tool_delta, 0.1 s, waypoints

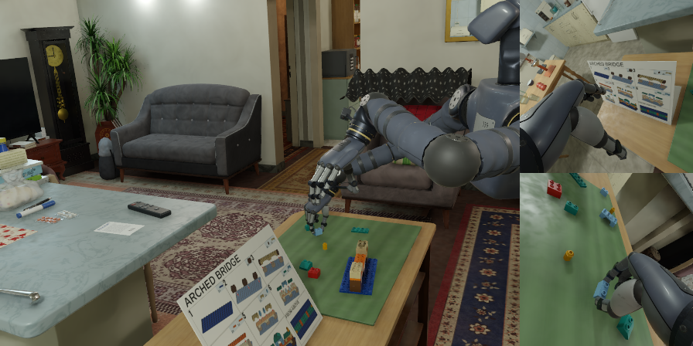R 168 748 1712, -4 100 -2, -85 -5 -53, 14, tips 15 26 124, 15 67 125, 6 44 69, -10 40 61, -21 39 55. L 153 398 1118, 0 100 0, 93 0 38, 96, tips 15 12 123, 21 -106 124, 4 -106 125, -13 -107 122, -28 -104 102. Base. Camera 792, -2 29 96, 100 6 0

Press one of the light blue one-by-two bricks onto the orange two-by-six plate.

R561512473500499520486t502520494i503479493m500500497r500500498l500500498 L499500500500501500500 B500500500
